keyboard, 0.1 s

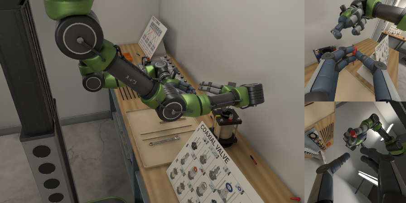R 236 583 997, -83 11 54, -48 -63 -61, 24, tips 0 -21 146, 12 20 147, -12 20 146. L 183 622 995, 78 18 -60, -59 -11 -80, 0, tips 0 6 145, 12 -10 146, -12 -4 145. Base. Camera 1780, 0 55 83, 100 -1 0

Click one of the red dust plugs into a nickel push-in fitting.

R> a1 r2 s2 i1 L> a2 r6 w5 q1 l2
